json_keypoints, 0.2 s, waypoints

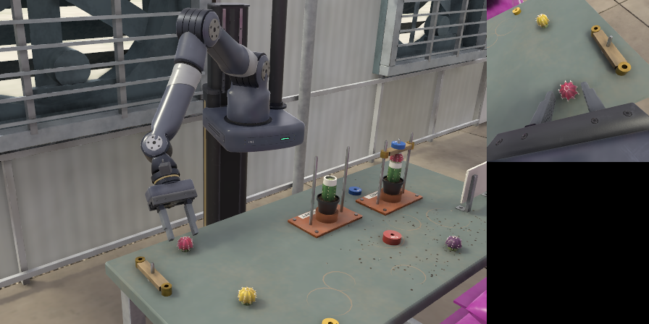R 579 -365 40, 69 10 -72, 15 -99 1, 50. Camera 1603 -618 646, -86 34 -38, 36 93 3
{"arm": {"points": [495.9, -376.7, 126.0, 573.5, -330.3, 39.7, 584.0, -399.3, 40.3]}}

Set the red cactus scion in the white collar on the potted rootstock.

{"arm": {"points": [507.7, -374.0, 112.7, 585.4, -328.7, 26.3, 595.2, -396.4, 26.7]}}
